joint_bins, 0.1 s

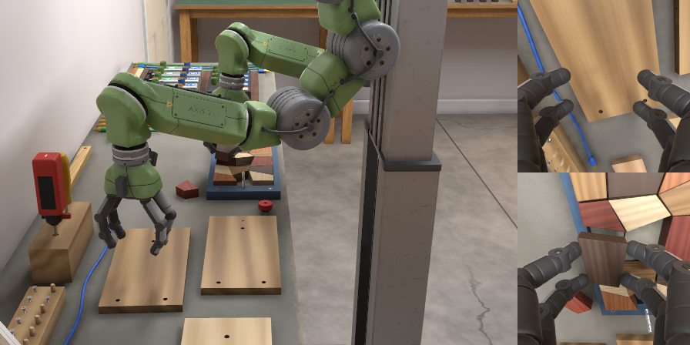R joints -3 -54 37 123 141 122 -30, 264 -173 70, 13 7 -99, -98 15 -12, 41, tips 19 -28 147, 18 29 147, -18 24 146, -18 -24 146. L joints 21 -32 66 75 54 -140 16, 396 317 90, 0 0 -100, -96 29 0, 65, tips 19 40 146, 18 -41 147, -18 -41 147, -18 41 147. Torso joints 802. Base. Camera 189 1386 679, -1 -92 -40, -100 1 0

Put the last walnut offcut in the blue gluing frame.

128 128 126 128 130 125 129 53 128 128 128 128 128 128 128 128 128 128 128 128 128 128 128 128 128 128 128 131 128 128 128 128 128 128 128 128 128 128 128 128 128 128 128 128
